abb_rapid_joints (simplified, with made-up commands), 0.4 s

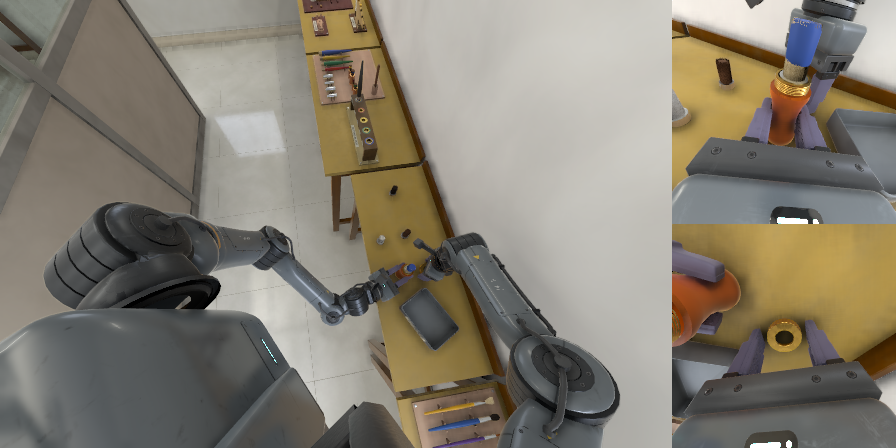R joints 78 -2 -130 53 -50 12 -136, 537 -51 14, 0 0 -100, 94 34 0, 58. L joints 19 12 -94 71 68 -23 -144, 462 -6 38, 96 -16 -21, -16 -99 -1, 34. Torso joints 519. Base. Camera 195 44 826, 23 28 -93, 78 -63 0
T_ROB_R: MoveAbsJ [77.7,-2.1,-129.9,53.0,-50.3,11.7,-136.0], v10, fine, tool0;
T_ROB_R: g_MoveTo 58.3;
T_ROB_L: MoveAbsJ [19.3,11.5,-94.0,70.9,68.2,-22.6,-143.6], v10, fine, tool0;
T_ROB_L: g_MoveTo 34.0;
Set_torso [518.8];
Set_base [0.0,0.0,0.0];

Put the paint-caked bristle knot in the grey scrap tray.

T_ROB_R: MoveAbsJ [81.7,2.3,-125.3,61.6,-53.0,8.0,-128.1], v100, fine, tool0;
T_ROB_L: g_MoveTo 0.0;
Set_base [-0.1,-0.1,0.0];
